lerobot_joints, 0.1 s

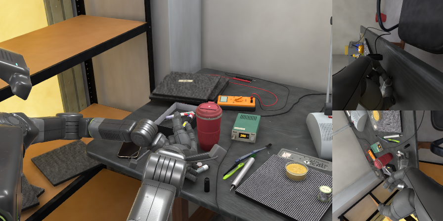R joints 125 54 -97 117 -62 18 -32, 513 -14 1103, 17 92 35, 42 25 -87, 33, tips 15 23 124, 24 71 126, 6 71 125, -10 40 66, -22 39 60. L joints 58 52 -51 104 53 -48 -36, 613 227 753, 58 22 -78, -37 93 -1, 4, tips 18 -33 106, 19 -60 108, 6 -44 64, -10 -41 57, -21 -40 52. Torso joints 152. Camera 304 -763 1546, 20 86 -46, 97 -25 -4
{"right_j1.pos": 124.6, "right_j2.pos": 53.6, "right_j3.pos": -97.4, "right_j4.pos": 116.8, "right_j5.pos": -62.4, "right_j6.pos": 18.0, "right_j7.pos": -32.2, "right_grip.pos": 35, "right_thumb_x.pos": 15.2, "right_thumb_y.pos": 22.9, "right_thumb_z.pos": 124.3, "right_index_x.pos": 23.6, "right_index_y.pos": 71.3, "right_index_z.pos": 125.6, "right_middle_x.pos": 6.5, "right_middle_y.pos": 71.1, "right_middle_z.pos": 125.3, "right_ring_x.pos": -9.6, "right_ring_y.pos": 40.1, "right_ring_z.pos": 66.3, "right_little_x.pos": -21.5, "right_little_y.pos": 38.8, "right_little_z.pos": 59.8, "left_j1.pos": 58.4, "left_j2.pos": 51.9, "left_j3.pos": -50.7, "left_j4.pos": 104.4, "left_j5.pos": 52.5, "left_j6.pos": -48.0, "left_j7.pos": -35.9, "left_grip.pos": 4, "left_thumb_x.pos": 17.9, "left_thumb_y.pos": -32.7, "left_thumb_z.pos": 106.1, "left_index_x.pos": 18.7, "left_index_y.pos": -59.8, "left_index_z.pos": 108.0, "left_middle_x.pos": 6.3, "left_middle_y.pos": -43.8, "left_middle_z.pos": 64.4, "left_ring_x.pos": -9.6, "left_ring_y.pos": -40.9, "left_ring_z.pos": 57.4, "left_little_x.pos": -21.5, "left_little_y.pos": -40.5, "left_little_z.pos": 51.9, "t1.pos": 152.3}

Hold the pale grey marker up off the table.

{"right_j1.pos": 124.6, "right_j2.pos": 53.6, "right_j3.pos": -97.4, "right_j4.pos": 116.8, "right_j5.pos": -62.4, "right_j6.pos": 18.0, "right_j7.pos": -32.2, "right_grip.pos": 35, "right_thumb_x.pos": 15.2, "right_thumb_y.pos": 22.8, "right_thumb_z.pos": 124.3, "right_index_x.pos": 23.7, "right_index_y.pos": 71.6, "right_index_z.pos": 125.5, "right_middle_x.pos": 6.0, "right_middle_y.pos": 71.3, "right_middle_z.pos": 125.3, "right_ring_x.pos": -10.1, "right_ring_y.pos": 40.1, "right_ring_z.pos": 66.4, "right_little_x.pos": -21.3, "right_little_y.pos": 39.2, "right_little_z.pos": 59.8, "left_j1.pos": 58.6, "left_j2.pos": 51.9, "left_j3.pos": -50.6, "left_j4.pos": 104.5, "left_j5.pos": 52.6, "left_j6.pos": -48.1, "left_j7.pos": -35.9, "left_grip.pos": 0, "left_thumb_x.pos": 18.9, "left_thumb_y.pos": -41.2, "left_thumb_z.pos": 101.9, "left_index_x.pos": 20.3, "left_index_y.pos": -49.6, "left_index_z.pos": 102.7, "left_middle_x.pos": 6.3, "left_middle_y.pos": -44.8, "left_middle_z.pos": 62.9, "left_ring_x.pos": -9.7, "left_ring_y.pos": -41.0, "left_ring_z.pos": 57.3, "left_little_x.pos": -21.3, "left_little_y.pos": -40.8, "left_little_z.pos": 51.4, "t1.pos": 152.3}
